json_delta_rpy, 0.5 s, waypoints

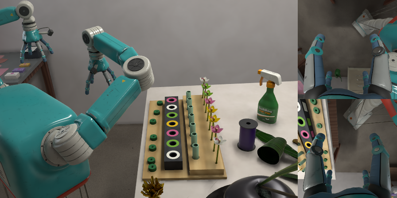R 354 24 308, 0 0 -100, 0 100 0, 126, tips 0 -73 123, 72 0 123, 0 72 123, -72 0 123. L 255 372 392, 0 0 -100, 0 -100 0, 126, tips 0 73 123, 73 0 123, 0 -73 123, -73 0 123. Base. Camera -288 -999 869, 58 66 -47, 72 -69 -7

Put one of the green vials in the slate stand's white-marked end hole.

{"right": {"position": {"x": 0.1, "y": 0.5, "z": 0.0}}, "left": {"position": {"x": 0.5, "y": 0.4, "z": 0.1}}, "base": {"forward": 69.9, "left": -0.3, "turn_left": 2.6}}
